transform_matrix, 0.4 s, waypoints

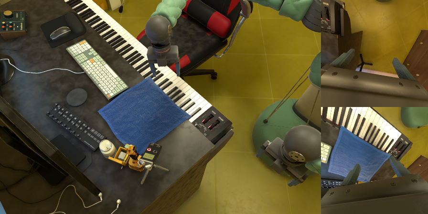R 699 -498 191, 2 15 -99, -69 71 9, 85. L 694 21 196, 0 0 -100, 0 100 0, 110. Camera 1074 -8 993, -28 -42 -87, -76 64 -7
right matrix: -0.719 -0.694 0.023 0.699 -0.684 0.714 0.152 -0.498 -0.122 0.094 -0.988 0.191; gripper: 0.085
left matrix: -1.000 0.000 -0.002 0.694 0.000 1.000 0.002 0.021 0.002 0.002 -1.000 0.196; gripper: 0.110

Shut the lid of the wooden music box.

right matrix: -0.359 -0.933 -0.013 0.817 -0.909 0.346 0.234 -0.467 -0.214 0.096 -0.972 0.170
left matrix: -1.000 0.000 -0.001 0.694 0.000 1.000 0.001 0.021 0.001 0.001 -1.000 0.196
